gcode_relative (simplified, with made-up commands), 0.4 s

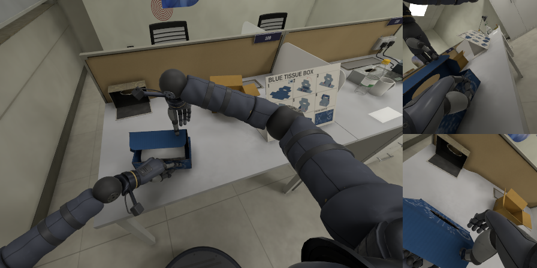R 562 -19 172, -24 3 -97, 96 -13 -24, 50, tips 15 15 124, 21 80 125, 4 79 126, -13 80 122, -28 82 109. L 453 50 27, 23 -34 -91, -51 76 -40, 0, tips 33 -78 94, 29 -110 122, 5 -40 64, -10 -38 59, -22 -37 54. Base. Head -12 48. Camera 127 -17 607, 65 -14 -74, -21 -98 0

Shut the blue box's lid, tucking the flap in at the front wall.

T1 G91 G1 X-20.0 Y3.1 Z-3.1 A0.3 B1.1 C0.0 S55.4
T1 M100 (thumb) -0.8 -1.8 0.0
